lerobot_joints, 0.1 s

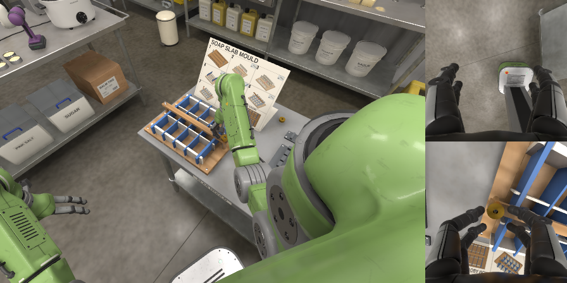R joints 22 -2 48 65 121 147 58, 487 -364 91, -1 0 -100, 75 66 0, 39, tips 18 -27 147, 18 28 147, -18 27 147, -18 -27 147. L joints 10 -17 71 60 118 151 -163, 477 268 128, 0 0 -100, 0 -100 0, 126, tips 18 74 147, 18 -74 147, -18 -74 147, -18 74 147. Torso joints 743. Base. Head -33 55. Camera 94 -40 770, 48 -31 -82, -55 -84 0
{"right_j1.pos": 22.2, "right_j2.pos": -1.5, "right_j3.pos": 48.1, "right_j4.pos": 65.2, "right_j5.pos": 120.8, "right_j6.pos": 146.7, "right_j7.pos": 57.6, "right_grip.pos": 31, "right_thumb_x.pos": 18.2, "right_thumb_y.pos": -27.1, "right_thumb_z.pos": 146.9, "right_index_x.pos": 18.4, "right_index_y.pos": 27.8, "right_index_z.pos": 146.7, "right_middle_x.pos": -18.4, "right_middle_y.pos": 27.3, "right_middle_z.pos": 146.6, "right_ring_x.pos": -18.4, "right_ring_y.pos": -26.8, "right_ring_z.pos": 146.8, "left_j1.pos": 10.1, "left_j2.pos": -17.0, "left_j3.pos": 70.9, "left_j4.pos": 59.9, "left_j5.pos": 117.6, "left_j6.pos": 150.7, "left_j7.pos": -162.5, "left_grip.pos": 100, "left_thumb_x.pos": 18.4, "left_thumb_y.pos": 74.0, "left_thumb_z.pos": 146.6, "left_index_x.pos": 18.4, "left_index_y.pos": -74.1, "left_index_z.pos": 146.5, "left_middle_x.pos": -18.4, "left_middle_y.pos": -74.1, "left_middle_z.pos": 146.5, "left_ring_x.pos": -18.4, "left_ring_y.pos": 74.1, "left_ring_z.pos": 146.5, "t1.pos": 742.7, "forward.pos": 0.0, "left.pos": 0.0, "turn_left.pos": 0.0, "pan.pos": -33.2, "tilt.pos": 55.2}

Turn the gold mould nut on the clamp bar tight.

{"right_j1.pos": 21.3, "right_j2.pos": -2.9, "right_j3.pos": 52.0, "right_j4.pos": 61.5, "right_j5.pos": 123.4, "right_j6.pos": 143.9, "right_j7.pos": 34.9, "right_grip.pos": 31, "right_thumb_x.pos": 18.2, "right_thumb_y.pos": -27.2, "right_thumb_z.pos": 146.9, "right_index_x.pos": 18.4, "right_index_y.pos": 27.3, "right_index_z.pos": 146.7, "right_middle_x.pos": -18.4, "right_middle_y.pos": 27.4, "right_middle_z.pos": 146.6, "right_ring_x.pos": -18.4, "right_ring_y.pos": -27.1, "right_ring_z.pos": 146.8, "left_j1.pos": 10.1, "left_j2.pos": -17.0, "left_j3.pos": 70.9, "left_j4.pos": 59.9, "left_j5.pos": 117.6, "left_j6.pos": 150.7, "left_j7.pos": -162.5, "left_grip.pos": 100, "left_thumb_x.pos": 18.4, "left_thumb_y.pos": 74.0, "left_thumb_z.pos": 146.6, "left_index_x.pos": 18.4, "left_index_y.pos": -74.1, "left_index_z.pos": 146.5, "left_middle_x.pos": -18.4, "left_middle_y.pos": -74.1, "left_middle_z.pos": 146.5, "left_ring_x.pos": -18.4, "left_ring_y.pos": 74.1, "left_ring_z.pos": 146.5, "t1.pos": 742.7, "forward.pos": 0.0, "left.pos": 0.0, "turn_left.pos": 0.0, "pan.pos": -33.2, "tilt.pos": 55.2}
